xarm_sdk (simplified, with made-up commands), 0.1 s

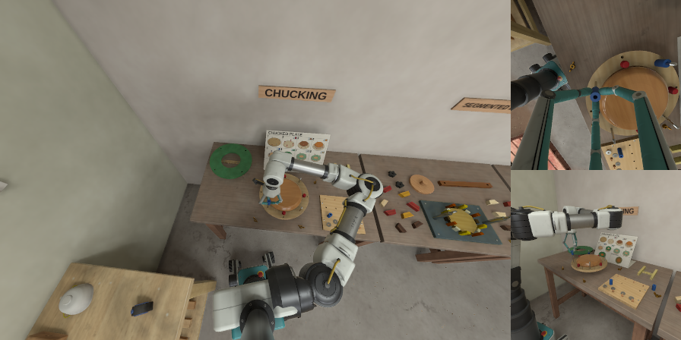R 410 -147 141, 0 1 -100, 44 -90 0, 15, tips 0 -15 198, 11 6 198, -12 7 198. Base. Head -10 58. Camera 91 -20 1004, 52 -9 -85, -17 -98 0
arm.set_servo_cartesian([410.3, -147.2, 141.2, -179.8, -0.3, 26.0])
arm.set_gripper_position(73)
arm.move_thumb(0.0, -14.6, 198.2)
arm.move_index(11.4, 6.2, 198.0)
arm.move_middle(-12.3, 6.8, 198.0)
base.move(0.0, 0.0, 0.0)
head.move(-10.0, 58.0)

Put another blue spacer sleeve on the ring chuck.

arm.set_servo_cartesian([411.7, -146.3, 134.1, -179.7, -0.3, 26.0])
arm.set_gripper_position(2)
arm.move_thumb(0.0, -4.2, 195.0)
arm.move_index(-4.4, -1.6, 191.7)
arm.move_middle(4.2, -3.1, 190.4)
base.move(0.0, -0.1, 0.0)
head.move(-9.9, 58.0)
